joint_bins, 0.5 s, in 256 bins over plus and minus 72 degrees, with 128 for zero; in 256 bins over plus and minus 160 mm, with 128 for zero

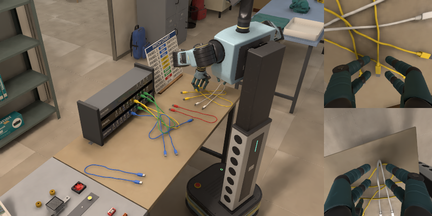R joints 32 65 -71 122 52 -74 -123, 323 -240 79, 0 0 -100, -100 -3 0, 30, tips 19 -23 131, 19 23 131, -19 23 131, -19 -23 131. L joints 62 -7 -103 62 69 -70 -19, 398 -92 46, 0 1 -100, 8 100 1, 29, tips 18 22 131, 19 -23 131, -19 -23 131, -19 23 131. Torso joints 825. Base. Camera -889 1259 1219, 63 -50 -59, -62 -78 0

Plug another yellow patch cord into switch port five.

126 125 126 123 125 131 127 8 128 140 125 128 112 123 128 112 123 128 144 123 123 124 127 118 127 132 124 50 128 127 128 128 131 128 128 131 128 128 126 128 128 128 128 128
